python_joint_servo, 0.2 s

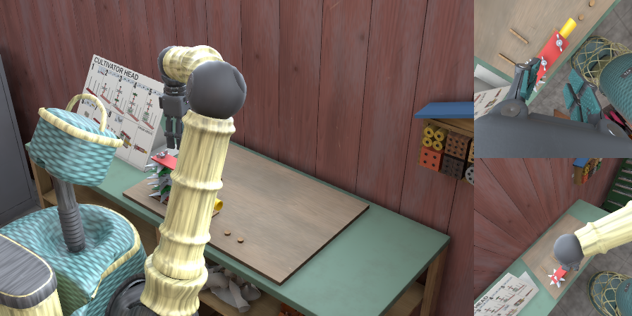R joints 161 5 50 103 -19 -70 128, 543 124 274, 0 0 -100, -96 -29 0, 54. Torso joints 471. Camera -588 -949 1194, 67 52 -54, 60 -80 -3
arm.servo_j([2.804, 0.096, 0.867, 1.796, -0.335, -1.213, 2.227])
arm.gripper.move(0.054)
torso.move(0.471)

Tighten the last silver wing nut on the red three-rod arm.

arm.servo_j([2.782, 0.170, 0.954, 1.794, -0.400, -1.296, 2.302])
arm.gripper.move(0.059)
